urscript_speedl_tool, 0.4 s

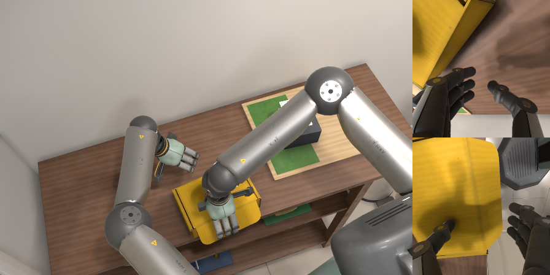R -29 1132 417, -1 100 1, 35 1 -94, 89, tips 0 -54 145, 23 53 147, 0 53 147, -23 52 147. L -133 1159 607, 40 90 15, -84 30 44, 20, tips 0 20 145, 23 -18 147, 0 -18 147, -23 -18 147. Base. Camera 1226, -5 86 51, 100 6 0

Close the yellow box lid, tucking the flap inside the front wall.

speedl(in_tool([0.000, -0.021, 0.000, 0.00, 0.00, 0.00]), a=5) # right
rq_move(71) # right
set_thumb([0.000, -0.003, 0.002]) # right
set_index([0.000, 0.000, 0.000]) # right
set_middle([0.000, 0.000, 0.000]) # right
set_ring([0.000, 0.000, 0.000]) # right
speedl(in_tool([0.000, 0.000, 0.000, 0.00, 0.00, 0.00]), a=5) # left
rq_move(214) # left
set_thumb([0.000, 0.000, 0.000]) # left
set_index([0.000, 0.000, 0.000]) # left
set_middle([0.000, 0.000, 0.000]) # left
set_ring([0.000, 0.000, 0.000]) # left
set_base([0.000, 0.000, 0.000])
